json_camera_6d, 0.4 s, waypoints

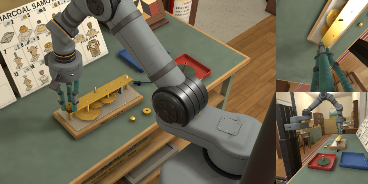R -225 42 1296, -5 73 68, 88 -29 38, 25. Base. Camera 1017, 5 -74 -67
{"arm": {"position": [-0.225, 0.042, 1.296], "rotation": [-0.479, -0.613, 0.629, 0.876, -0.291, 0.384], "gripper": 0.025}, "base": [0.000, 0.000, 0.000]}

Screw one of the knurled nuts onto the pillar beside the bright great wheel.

{"arm": {"position": [-0.225, 0.042, 1.296], "rotation": [0.444, -0.588, 0.676, 0.895, 0.334, -0.296], "gripper": 0.020}, "base": [0.000, 0.000, 0.000]}
